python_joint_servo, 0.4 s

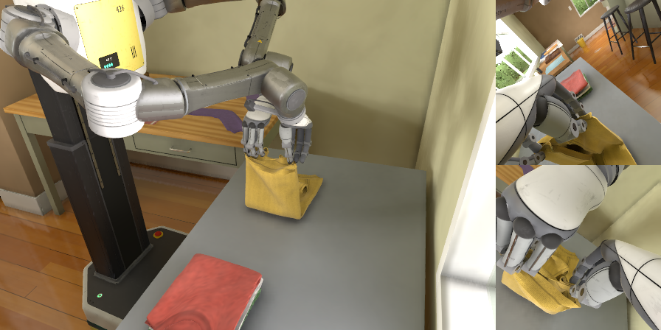R joints 72 36 -69 85 95 -61 -33, 676 -31 192, 0 -11 -99, 0 99 -11, 0, tips 18 45 133, 25 61 135, 6 58 134, -12 55 131. L joints 88 43 -101 109 105 -18 -23, 569 -31 192, 0 -15 -99, 0 99 -15, 0, tips 18 -46 133, 25 -62 135, 6 -61 135, -11 -57 131. Torso joints 801. Base. Camera 964 -834 700, -39 76 -53, 90 43 -5
right.servo_j([1.248, 0.632, -1.208, 1.488, 1.652, -1.058, -0.574])
right.gripper.move(0.000)
right.move_thumb(0.018, 0.045, 0.133)
right.move_index(0.025, 0.061, 0.135)
right.move_middle(0.006, 0.058, 0.134)
right.move_ring(-0.012, 0.055, 0.131)
left.servo_j([1.539, 0.758, -1.766, 1.896, 1.826, -0.310, -0.397])
left.gripper.move(0.000)
left.move_thumb(0.018, -0.046, 0.133)
left.move_index(0.025, -0.062, 0.135)
left.move_middle(0.006, -0.061, 0.135)
left.move_ring(-0.011, -0.057, 0.131)
torso.move(0.801)
base.move(0.000, 0.000, 0.000)

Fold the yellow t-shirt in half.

right.servo_j([1.276, 0.549, -1.243, 1.438, 1.606, -1.068, -0.521])
right.move_thumb(0.019, 0.058, 0.128)
right.move_index(0.024, 0.052, 0.132)
right.move_middle(0.006, 0.055, 0.133)
left.servo_j([1.416, 0.844, -1.661, 1.910, 1.907, -0.349, -0.577])
left.move_thumb(0.019, -0.057, 0.128)
left.move_index(0.023, -0.051, 0.132)
left.move_middle(0.006, -0.057, 0.134)
left.move_ring(-0.011, -0.056, 0.131)
torso.move(0.805)
